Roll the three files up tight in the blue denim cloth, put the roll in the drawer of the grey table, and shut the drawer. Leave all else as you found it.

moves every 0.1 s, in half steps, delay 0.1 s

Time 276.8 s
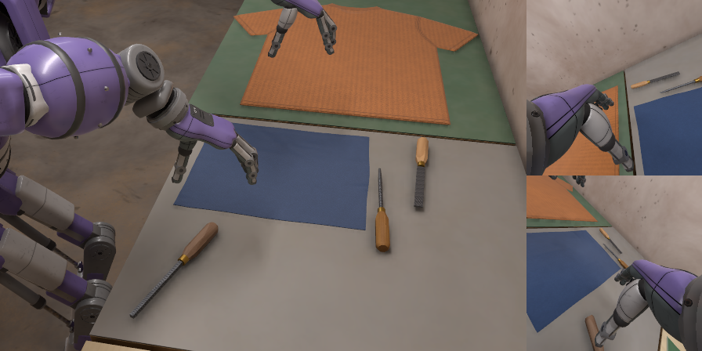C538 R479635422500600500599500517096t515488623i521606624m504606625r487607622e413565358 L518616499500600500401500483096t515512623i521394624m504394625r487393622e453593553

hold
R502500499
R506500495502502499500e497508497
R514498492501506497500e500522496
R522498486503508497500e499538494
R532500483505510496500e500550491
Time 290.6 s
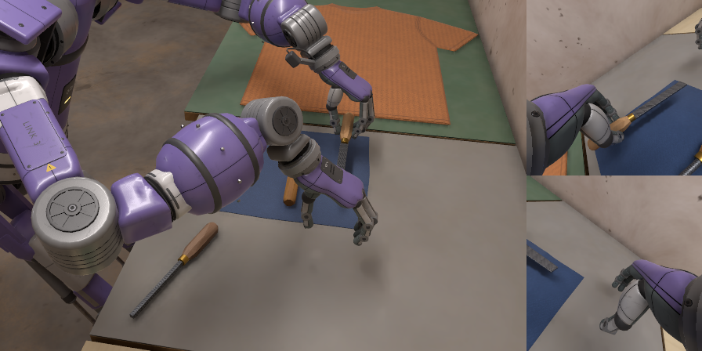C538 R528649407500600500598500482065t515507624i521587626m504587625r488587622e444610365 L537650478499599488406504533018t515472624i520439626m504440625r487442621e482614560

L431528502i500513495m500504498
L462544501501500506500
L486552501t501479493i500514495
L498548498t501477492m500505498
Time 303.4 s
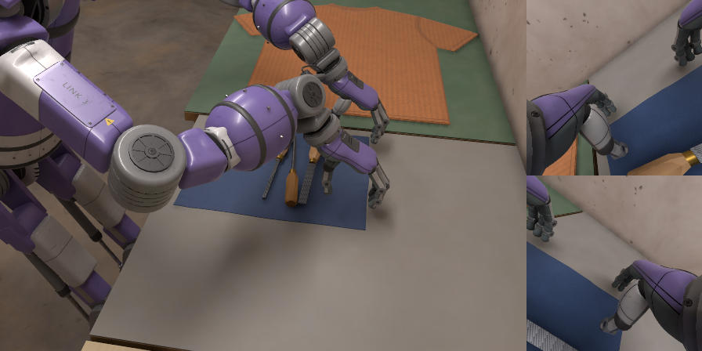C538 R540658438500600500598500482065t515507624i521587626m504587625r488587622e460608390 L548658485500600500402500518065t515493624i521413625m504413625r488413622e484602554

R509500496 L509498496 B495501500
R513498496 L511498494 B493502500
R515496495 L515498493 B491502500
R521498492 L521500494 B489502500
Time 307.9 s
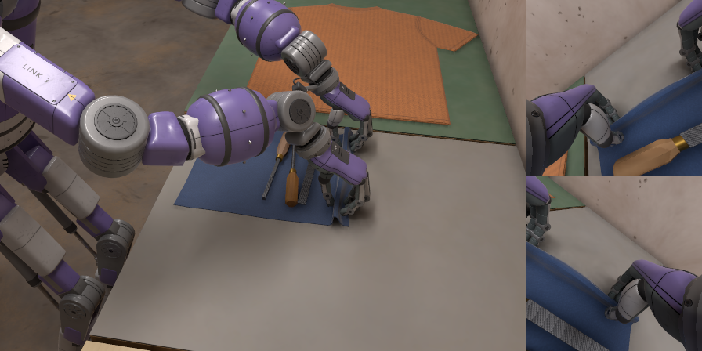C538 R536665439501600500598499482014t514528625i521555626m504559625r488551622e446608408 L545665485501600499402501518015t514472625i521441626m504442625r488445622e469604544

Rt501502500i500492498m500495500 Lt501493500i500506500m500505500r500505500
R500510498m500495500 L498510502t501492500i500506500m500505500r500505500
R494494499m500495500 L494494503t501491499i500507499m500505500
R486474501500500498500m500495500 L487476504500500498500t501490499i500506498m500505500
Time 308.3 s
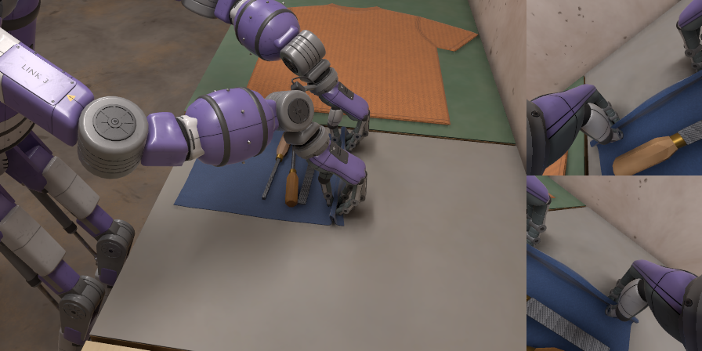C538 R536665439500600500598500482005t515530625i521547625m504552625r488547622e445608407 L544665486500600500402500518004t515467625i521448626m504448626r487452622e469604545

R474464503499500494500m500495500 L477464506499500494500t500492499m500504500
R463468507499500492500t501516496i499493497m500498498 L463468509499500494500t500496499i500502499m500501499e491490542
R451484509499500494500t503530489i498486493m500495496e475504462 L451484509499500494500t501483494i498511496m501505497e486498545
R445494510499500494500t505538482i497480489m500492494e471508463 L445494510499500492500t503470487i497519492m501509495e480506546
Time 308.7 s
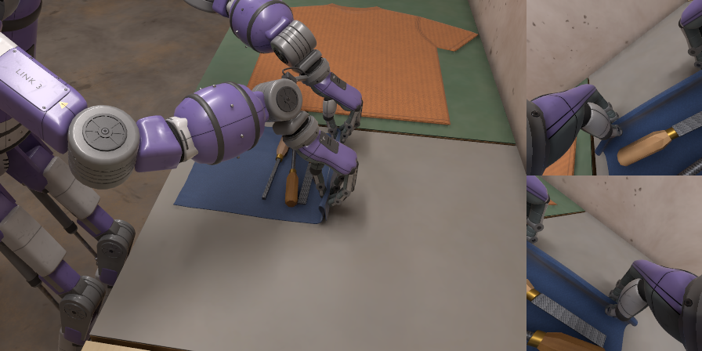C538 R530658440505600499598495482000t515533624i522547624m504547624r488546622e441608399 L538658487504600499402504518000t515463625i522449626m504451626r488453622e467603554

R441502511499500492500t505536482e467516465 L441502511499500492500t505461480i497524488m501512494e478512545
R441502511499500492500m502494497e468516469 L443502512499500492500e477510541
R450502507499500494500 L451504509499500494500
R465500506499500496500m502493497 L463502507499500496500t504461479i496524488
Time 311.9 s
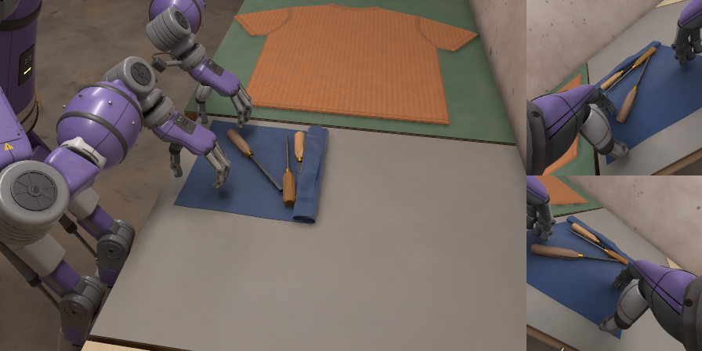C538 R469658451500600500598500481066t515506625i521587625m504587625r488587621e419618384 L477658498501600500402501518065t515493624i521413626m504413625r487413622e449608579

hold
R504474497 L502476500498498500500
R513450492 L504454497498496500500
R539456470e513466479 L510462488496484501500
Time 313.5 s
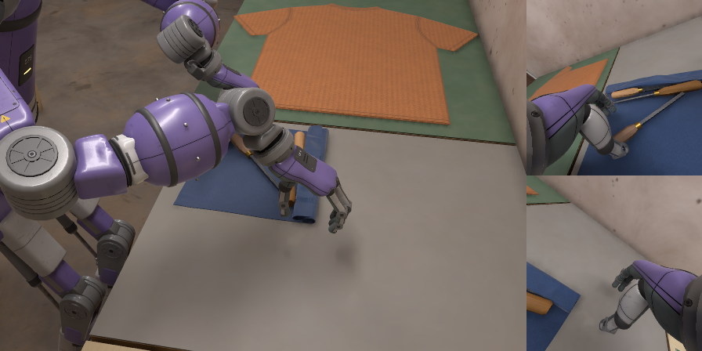C538 R522649411500600500598500481066t515506625i521587625m504587625r488587621e431602381 L489653485504599489407500464065t515493624i521413626m504413625r487413622e458617556

R540500472500500500500
R520502486
hold
hold
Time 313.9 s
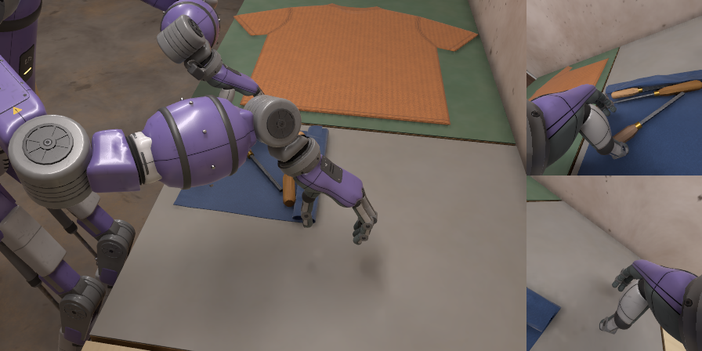C538 R528649407500600500598501482066t515506625i521587625m504587625r488587621e433601384 L489653485504599489407500464065t515493624i521413626m504413625r487413622e458617556

hold
R500500500 L498518500t500496500i500501500m500503500r500502500
L498536500t500491500i500507500m500508500r500508500
L498542500t500487500i500511500m500512500r500512500e491510504
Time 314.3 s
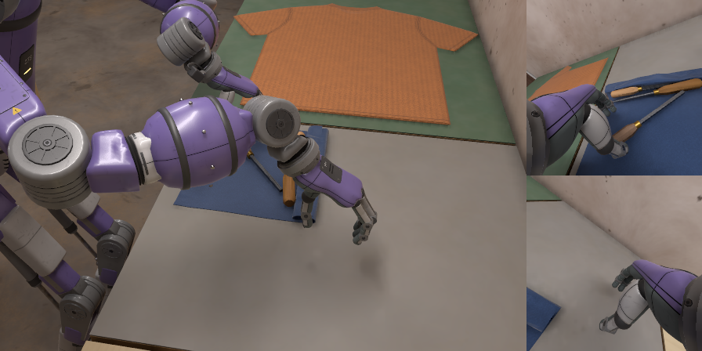C538 R528649407500600500598500481066t515506625i521587625m504587625r488587621e433601384 L489656485504599489407500464059t515489624i521415626m504417625r487416622e457618556

L498538500t500488500i500511500m500512500r500512500e492506503
L498532500t500490500i500512500m500512500r500512500
L500528500t500491500i500513500m500512500r500513500
L500516500t500491500i500513500m500512500r500512500
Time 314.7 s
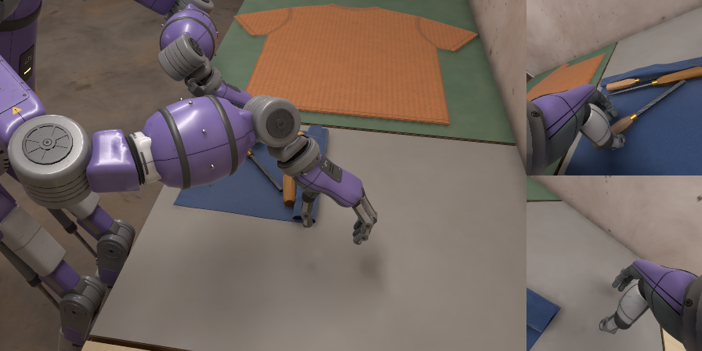C538 R528649407500600500598500481066t515506625i521587625m504587625r488587621e433601384 L488663485504599489407500464029t515475624i521431626m504432625r487432622e455619557

Lt500491500i500507500m500505500r500506500
Lt499500500i500502499m500500499r500505500
L500500500t501489496i500508497m500503498
Lt503476491i499515494m500507497
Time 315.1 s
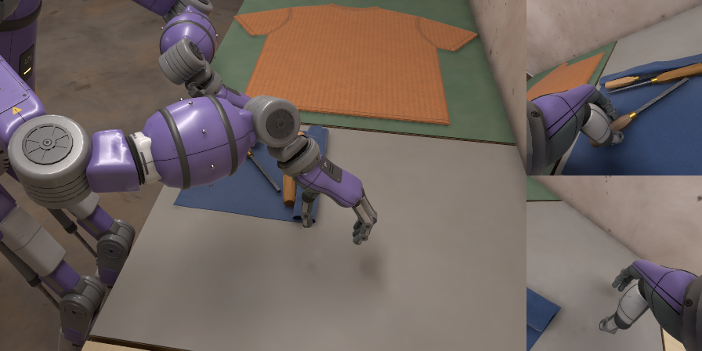C538 R528649407500600500598500481066t515506625i521587625m504587625r488587621e433601384 L488664485504599489407500464020t515472624i521437625m504437625r487440622e455620557

Lt504467486i499519493m500509497r501506498
Li499520492r501507497
L500494500t503467486i500522492m501510496
L500470500t503468486
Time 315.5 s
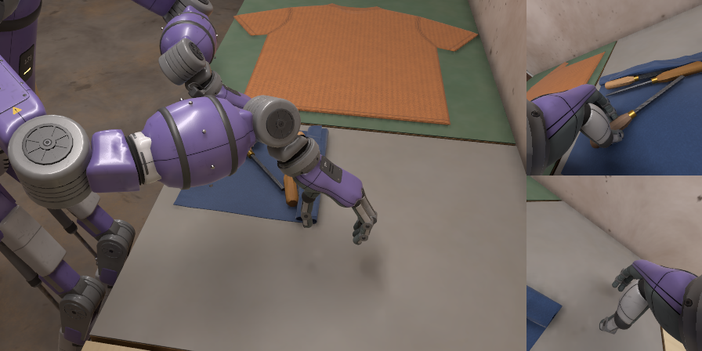C538 R528649407500600500598500481066t515506625i521587625m504587625r488587621e433601384 L488664485504599489407500464017t516470624i520437625m504439624r488441622e455620557

L502444500t502469487i500521492r500504498
L508436499500508500500t502471488i498519493m500508497
L514444497500516500500t501473490i498517494m500507498r500503499e520468509
L522466498500524500500t501475491i498516495e514466520
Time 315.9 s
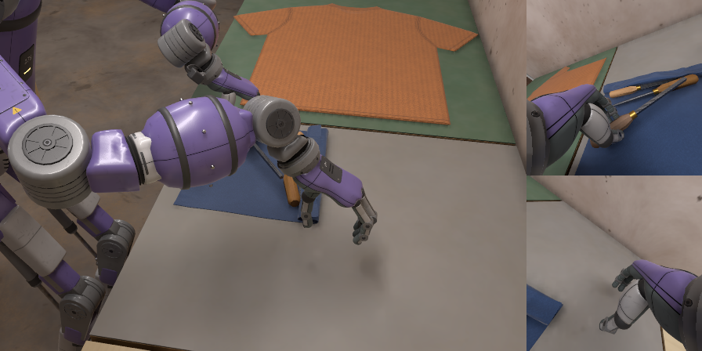C538 R528649407500600500598500481066t515506625i521587625m504587625r488587621e433601384 L490652485504599489405500469017t516471624i521437626m504439625r487441621e458615557

L530486497500532500500t500477492m501506498
L534498496500536500500t500478493i499515495
L536500496500538500500t500480493i500514495
L536500496500538500500t500481494i500513496m500505498
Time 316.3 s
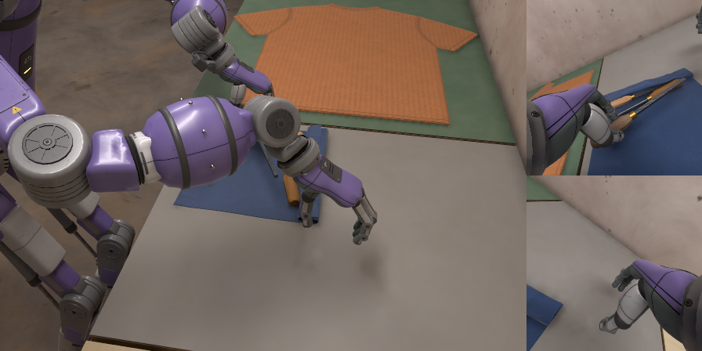C538 R528649407500600500598500481066t515506625i521587625m504587625r488587621e433601384 L496651484501599489400500494018t516471624i521438626m505439625r487441622e459610563

L534500496500536500500i500512496r501502499
L534500496500536500500
L534502496498536500500
L530510499498532498500
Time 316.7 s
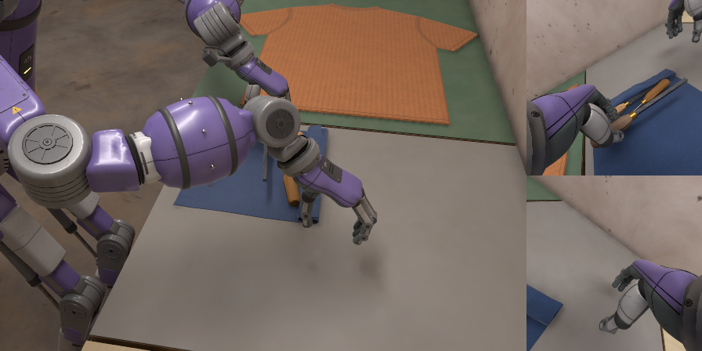C538 R528649407500600500598500481066t515506625i521587625m504587625r488587621e433601384 L503651483497599489402499520018t516471624i522438626m504439625r488441622e459606567

L522522498498524498500t500479493e499492508
L512540498500514500500i499513495e498504502
L504550499e493516497
L500550500t500478492m500506497e491520496
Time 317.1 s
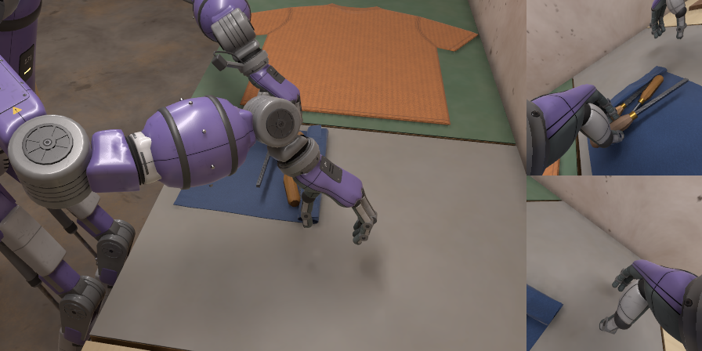C538 R528649407500600500598500481066t515506625i521587625m504587625r488587621e433601384 L506658483496599489405500532018t516471624i521438626m504439625r488441622e459607567

L500540500t501477492i499514495
L500522500t501476491
Lt501475491
Lt501474490i499514495m500506497
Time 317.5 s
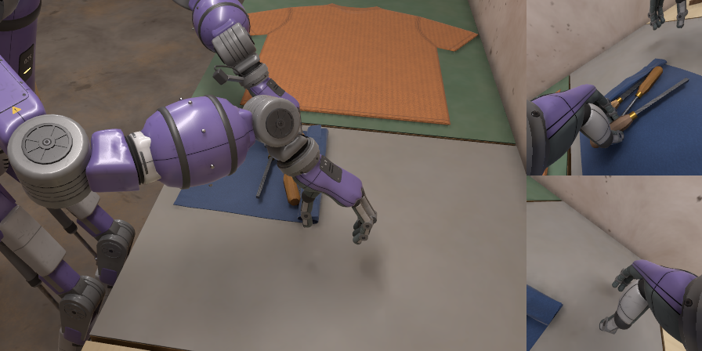C538 R527649407500600500598500481066t515506625i521587625m504587625r488587621e433601384 L507663482497599488405501532018t515472624i521439625m504440624r488441621e458609567

Lt501473490i499515495m500507497
hold
hold
L485498505t502474491
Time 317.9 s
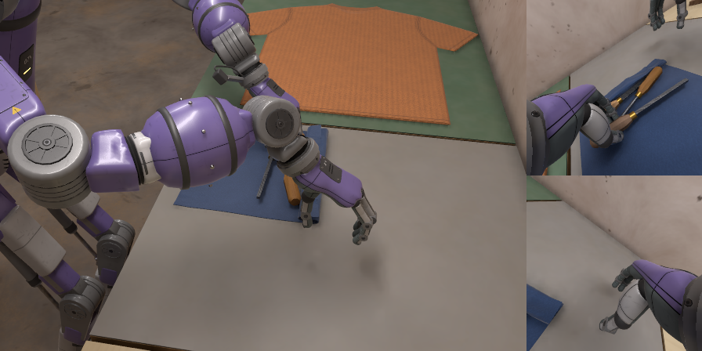C538 R528649407500600500598500481066t515506625i521587625m504587625r488587621e433601384 L507663482497599488405501532018t515471624i521438625m504440624r488441621e458609567

L471490507
L467494506
L470504505t501476492i500514495m501506498
L488512502
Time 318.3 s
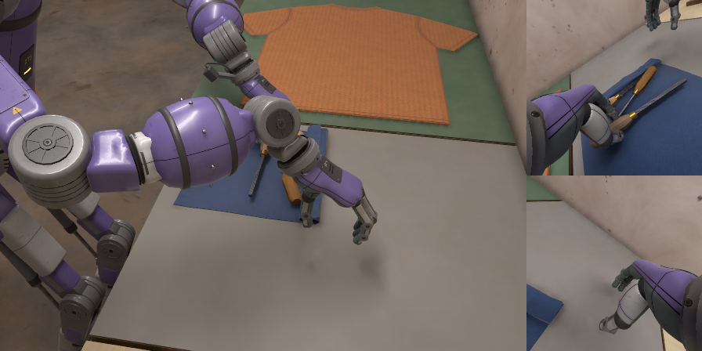C538 R528649407500600500598500481066t515506625i521587625m504587625r488587621e433601384 L501662484496599489405500531018t515471624i521438626m504439625r488441622e456609569

L510510498
L523506494t501478492
L529500493
L530498495
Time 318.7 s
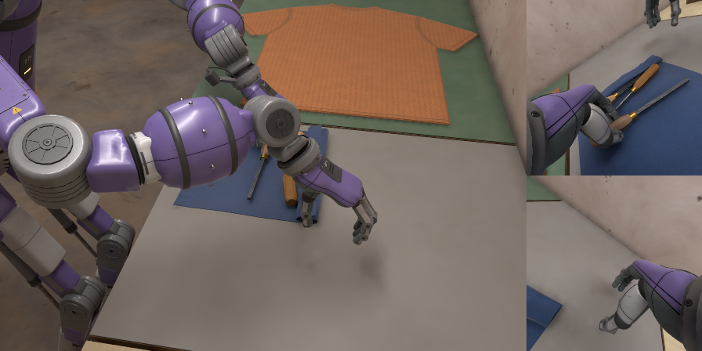C538 R528649407500600500598500481066t515506625i521587625m504587625r488587621e433601384 L504664483496599489405500532018t515471624i522438626m504439625r488441622e456610567

L528498497
L516500497t501476492m500507497
hold
hold
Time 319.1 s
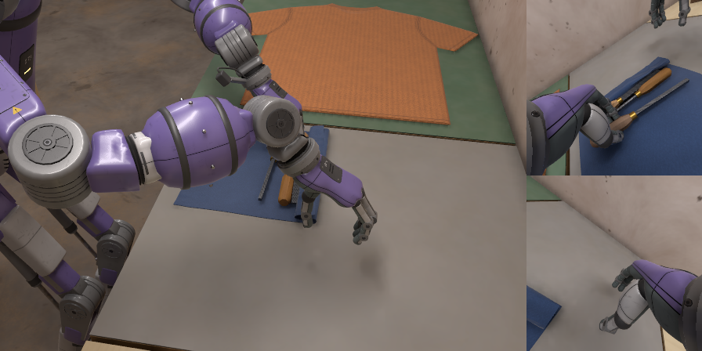C538 R528649407500600500598500481066t515506625i521587625m504587625r488587621e433601384 L508664482496599489405500532018t515471624i522438626m504439625r488441622e458609566

hold
hold
hold
hold
